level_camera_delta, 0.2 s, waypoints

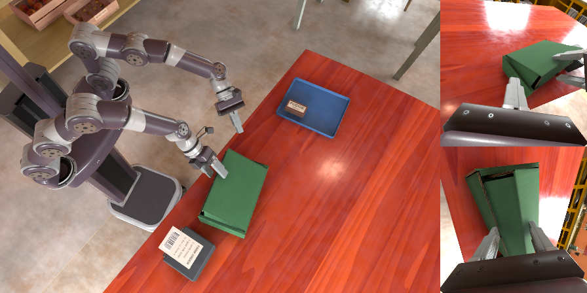R -42 979 356, 54 75 -37, 71 -65 -27, 63. L 42 945 514, 36 58 -73, -89 -1 -45, 0. Base. Camera 1122, -3 90 43, 100 3 0

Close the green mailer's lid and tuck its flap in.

R490515503501500503499 L500500500499502500500 B500500500
